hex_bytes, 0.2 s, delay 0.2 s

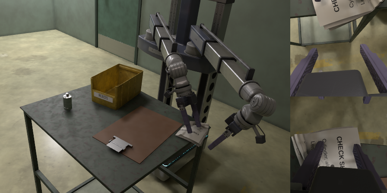R 248 582 853, 37 87 -34, -69 0 -73, 54. L 326 588 776, -33 89 31, 69 0 73, 79. Camera 623, 4 47 88, 100 -9 0

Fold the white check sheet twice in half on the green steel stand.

7F08058138008008005207F77F280A800800800047
